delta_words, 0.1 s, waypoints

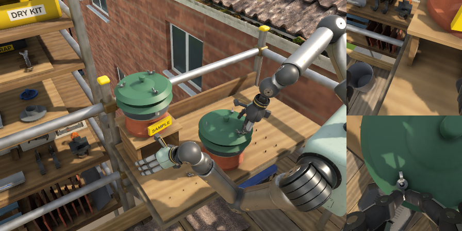R 275 798 869, -27 96 8, 23 -1 97, 0, tips 0 -9 144, 23 78 145, 0 7 146, -23 78 145. L -103 812 735, -57 64 52, 67 0 74, 126, tips 0 76 145, 23 -74 146, 0 -74 147, -23 -74 146. Base. Camera 1052, -2 63 77, 100 4 0

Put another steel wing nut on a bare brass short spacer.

R down 4 tipaway 0t500508496i500500500m500486493r500500500 L right 0 tipnear 1t500500499i500500500m500499500r500500500 B500500500
